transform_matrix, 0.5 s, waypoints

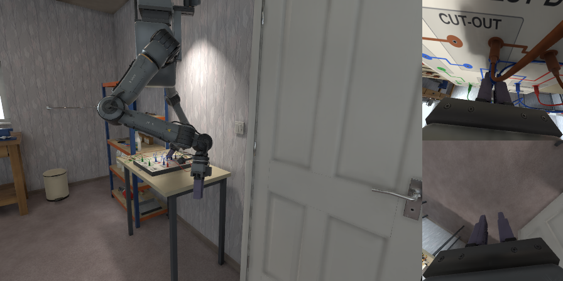R 154 -447 976, -11 -30 -95, 37 87 -32, 25. L 44 507 868, -58 -24 -78, 39 -92 0, 11. Base. Camera 44 -1209 1355, 20 96 -20, 98 -20 2
right matrix: -0.922 0.369 -0.114 0.154 0.386 0.872 -0.301 -0.447 -0.012 -0.322 -0.947 0.976; gripper: 0.025
left matrix: 0.716 0.386 -0.581 0.044 0.299 -0.922 -0.245 0.507 -0.630 0.002 -0.776 0.868; gripper: 0.011
base: 0.000 0.000 0.000

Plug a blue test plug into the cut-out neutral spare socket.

right matrix: -0.922 0.369 -0.113 0.154 0.386 0.872 -0.301 -0.447 -0.012 -0.321 -0.947 0.976
left matrix: 0.721 0.391 -0.572 0.045 0.306 -0.920 -0.243 0.505 -0.622 0.000 -0.783 0.860; gripper: 0.000
